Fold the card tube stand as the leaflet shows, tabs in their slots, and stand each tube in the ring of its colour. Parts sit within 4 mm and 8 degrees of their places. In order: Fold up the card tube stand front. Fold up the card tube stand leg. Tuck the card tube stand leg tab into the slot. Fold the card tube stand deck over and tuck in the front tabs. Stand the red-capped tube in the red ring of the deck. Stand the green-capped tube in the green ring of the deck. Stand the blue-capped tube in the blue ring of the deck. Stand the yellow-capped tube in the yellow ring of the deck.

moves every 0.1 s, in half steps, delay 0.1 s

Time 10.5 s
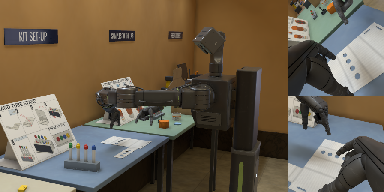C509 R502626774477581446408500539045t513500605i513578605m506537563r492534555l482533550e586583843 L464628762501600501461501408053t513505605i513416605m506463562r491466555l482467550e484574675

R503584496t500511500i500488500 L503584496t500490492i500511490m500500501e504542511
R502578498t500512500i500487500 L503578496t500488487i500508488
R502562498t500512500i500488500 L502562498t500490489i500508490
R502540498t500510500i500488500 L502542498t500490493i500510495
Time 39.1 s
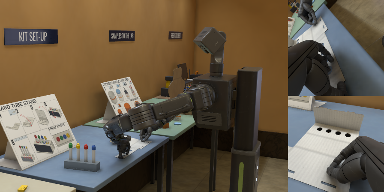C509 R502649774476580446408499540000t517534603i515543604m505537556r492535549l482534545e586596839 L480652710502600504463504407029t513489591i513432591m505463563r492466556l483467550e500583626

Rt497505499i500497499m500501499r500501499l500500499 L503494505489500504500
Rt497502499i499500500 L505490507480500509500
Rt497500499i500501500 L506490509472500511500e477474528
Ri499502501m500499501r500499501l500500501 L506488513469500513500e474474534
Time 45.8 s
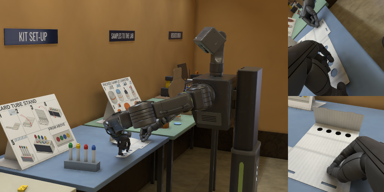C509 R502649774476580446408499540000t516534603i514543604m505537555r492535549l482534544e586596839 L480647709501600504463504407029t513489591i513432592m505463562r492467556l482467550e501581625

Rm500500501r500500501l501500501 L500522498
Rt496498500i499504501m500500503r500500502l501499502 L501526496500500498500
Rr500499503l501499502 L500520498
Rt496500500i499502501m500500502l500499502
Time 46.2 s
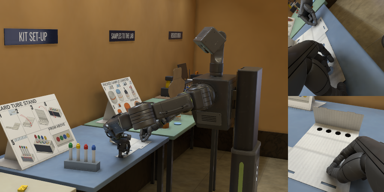C509 R502649774476581446408499540000t517534603i515543603m505537557r492535551l482534546e586596839 L480651709502600504463504407029t513489591i513432592m505463562r492467556l482467550e501583626

Rt497504499i500498500r499500500l500500501 L501504504
Rt497507498i500495499m500500498r500501498l500501498 L504502509
L506502511t500499500
Rt497505498i500497499m500500497r500500498 L504502509
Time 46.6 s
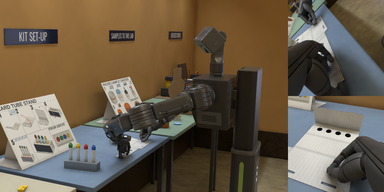C509 R502649774475581446408499540000t516534603i514542604m506537556r492535550l482534545e586596839 L480652709502600504463504407029t513490591i513433592m505463562r492467556l482467550e500583626

Rt497502499i500500499r500501498l500501498 L505498507493500503500i500500499
Rt497501500i500501501l500500499 L505494507482500507500t500499499
Ri500501501m500500501r500500501l500500501 L506490511472502511500i500499500
Rt497503499i500498500 L508488514465500514500
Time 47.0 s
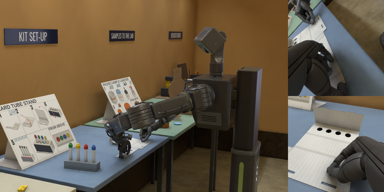C509 R502649774476581446408499540000t517534603i515543604m506537555r492536549l482535544e586595839 L480651710499600496463496407030t513490591i513433591m505463562r492467556l482467550e499581628

Rt497502499i499500500r500500501 L505488515474500512500
Rt496500500i499502501 L506488513491500504500t500498499
Ri499503501m500500501l501499501 L504488513504500499500t500497499
Rt496499500r500499501 L506488513511500496500
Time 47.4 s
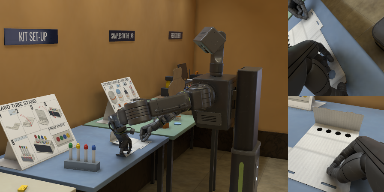C509 R502649774476581446408499540000t516534603i514543603m506537556r492536550l482534545e586596839 L481649711495599487463486408029t513489591i513432591m505463562r492467556l482467550e496580631

Ri499504501m500500502r500499502l500499501 L505490515511500496500t500498499
Rm500500502r500499502l500500502 L505492515513500494500
Rt497501500i500501501l500500501 L505494515513500494500
Rt497505498i500496499m500500499r500500499l500500499 L507496518513500494500
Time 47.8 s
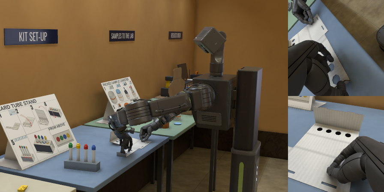C509 R502649774476580446408499540000t516534603i514543603m506537558r492534552l482534547e586596839 L482648714498600494463494407028t513488590i513432591m505463562r492467556l482467550e497580631

Rt498509497i501492498m500500497r500500498 L509502520513500496500
Rt498508497i501494498l501501498 L510506522513500496500
Rt498507498i501496499m500500498r500500498l501501498 L509512520513500496500t500501500e497508508
Rt497504499i500498500m500500498r500500498 L507516516511500496500
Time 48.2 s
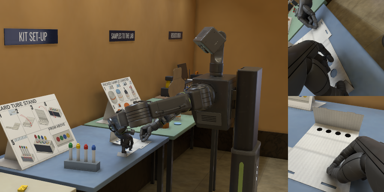C509 R502649774475581446408499540000t517534603i515542603m506537555r492534550l482534545e586596839 L483648718501600501463501407028t513488590i513432591m505463562r492467556l482467550e497582631

Rt496502499i499501500r500501498l500501499 L504516511509500496500
Rt496501500i499502501r499501500 Lt499501500
Rt496500500i499503501m500500502l500499501
Rt496499500i499503501m500500503r500500502l500499502
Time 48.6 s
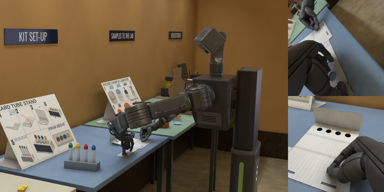C509 R502649774475580446408499540000t516534603i514543604m506537554r491535549l482535544e586596839 L484650719502600505463506407029t513489590i513432591m505463562r492467556l482467550e497583632

Ri499504501m500500503r500499503l500499502
Rt496498501m500500503l500499502
Rt497500500i500501501
Rt497505499i500497500m499500500l501500500
Rt497505498i500496499m500500497r500501498l501501498
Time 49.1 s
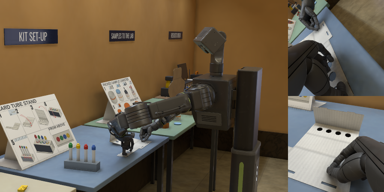C509 R502649774476580446408499540000t517534603i515543603m505537558r491534552l482533547e586596839 L484650719502600505463506407029t513489590i513432591m505463562r492467556l482467550e497583632

Rt497504498i500498499 Lt500501500
Rt497502499i499500500r500500498 L502500500
Rt497501500i500501501r500500499
Rt497504499i500498500 L501498496
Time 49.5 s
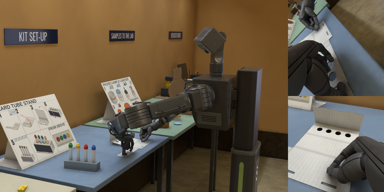C509 R502649774476580446408499540000t516534603i514543603m506537555r492535549l482534545e586596839 L484650719503600505463506407029t512489591i513432591m505463562r492467556l482467550e497583632

Rt497505499m500500499r500501499l500500499 L496492487500500502500t501500500
Rt497503499i500499500 L490488474t501496500i500504500
Rt497501500i500501501 L484492463t501495500i501505500
Rt496500500i499502501m500500501r500500501l500500501 L480498456496500501500i500504499l500500499
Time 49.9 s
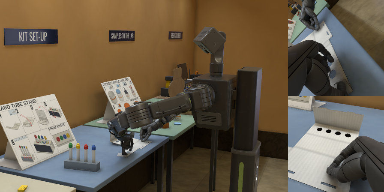C509 R502649774475580446408499540000t517534603i515542604m506537555r492536549l482534544e586596839 L483649716502600505463505407025t513487591i513435591m505463562r492467556l482467550e498582629

Rt496499500i499503501m500500502r500499502l500500502 L477504459487500506500t500495499i500504499m500500499r500499498
Ri499504501m500500503r500499502 L475504467480500509500t500495499i500504499m500500498r500500498l500500498
Rt496498500m500500503r500499502l501499502 L483502483482500507500t500503500i500500501m500500501r499500500l501500500
Rr500500502 Lt500499501i500504501m500500501
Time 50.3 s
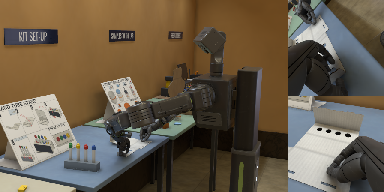C509 R502649774476580446408499540000t516534603i515543603m506537558r492534551l482534546e586596839 L479649709498600497463496407019t513482590i514439591m505463561r492466554l482467549e499581628

Rt497501500i500501501 Ll500500501
Rt497505498i500497499m500500499r500500499 Lr500500501
Rt497507498i500495499m500500497r500500498l500500498 Lt501496500i500502500
Rt497506498i500496499 Lt501494498i501506498m500500499r500500499l500500499
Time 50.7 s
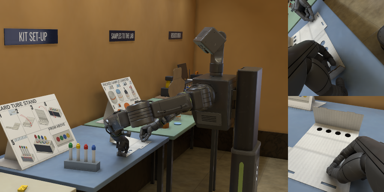C509 R502649774476580446408499540000t516534603i514542603m506537557r492534551l482533546e586596839 L478649709498600495463495407016t513481591i514442591m505463562r491466555l482467550e499581628

Ri500497499m500500497r500500498 Lt501498500i501503500m500500501r501500500l501500500
Rt497503499i500499500r500500498l500501498 Lt501497500i501504501m500500501r500500501
Rt497502500i500501501r500501498l500501499 Li500504501r500500501
Rt497500500i500502501m500500501r500501500l500501500 Lt500497500i500505500
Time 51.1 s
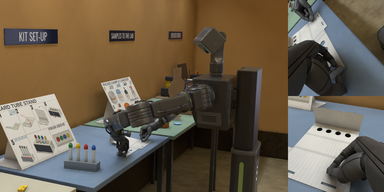C509 R502649774475580446408499540000t516534603i515542604m506537554r492535549l482534544e586596839 L478649709498600495463495407008t515476591i515448592m505464563r492466556l482467550e499581628

Ri499503501m500500502r500500501l500500501 Lt500497500i500505500
Rt496499500i499504501m500500503r500500502l500500502 Lt500496500i501505500
Rr500499503l500499502 Li501505500
Rm500500502l501499502 Lt500497500i501505500
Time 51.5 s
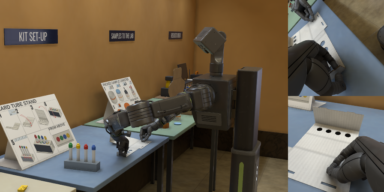C509 R502649774476580446408499540000t517534603i515543603m506537557r492535551l482534546e586596839 L478649709498600495463495407001t515472591i516454592m505464563r492466556l482467550e499581628

Rt497501500i500501501 Lt500497500i500504500
Rt497504499i500498500m500500499r500501499l500501499 Lt500496500
Rm500500497r500500498l500501498 Lt500496500
Rt497503499i500499500 Lt500499499i501503498
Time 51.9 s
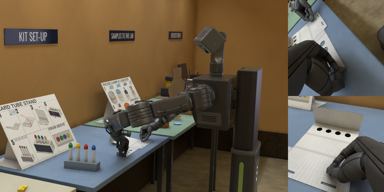C509 R502649774476580446408499540000t517534603i515542603m506537557r492535551l482534546e586596839 L478649709498600495463495407000t515469591i516457592m505463563r492466556l482467550e499581628

Rt496501499i499501500r499501498 Lt500496497i501506496m500500498r500500498l500500499
Rt496500500i499502501 Lt501493495i502509494m500500497l500500498
Ri499503501m500500501r500500501l500500501 L502496500497500504500r500500497
Rt497502499i500500501 L502488500494500509500m500500497l501500498
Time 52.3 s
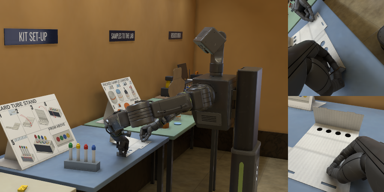C509 R502649774476580446408499540000t516534603i515543603m506537555r491535550l482534545e586596839 L478649709498600495463494407000t515469590i516457592m505463560r492467554l482467548e499581628

Rt497503499i500499500r500500501 L503474505487500518500r500500498l501500498
Rm500500499r500501499l500500499 L505460507481502525500t501494497m500500497r500500498
Rt496502500i499501501 L508452512474504530500r500500498l500500498
Rr500500499 L509450516472504532500e479460527
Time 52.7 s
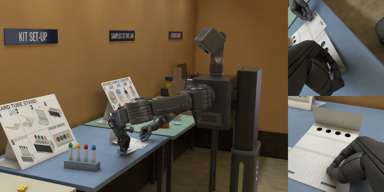C509 R502649774475580446408499540000t517534603i515542603m506537555r492536550l482534545e586596839 L479644710485598486463481409000t515468589i516457592m505463557r492467551l483467546e497577629

Rt496500500i499502501m500500501r500499500l501500500 L509452520470504531500m500500497r500500498l500500498
Ri499503501r500499501l501500501 L510452522470506531500
Rt496499500i499504501m500500502r500499502l500500502 L512452524470508531500
Rm500500502 L513452529470508531500m500499498r500499498l500499499
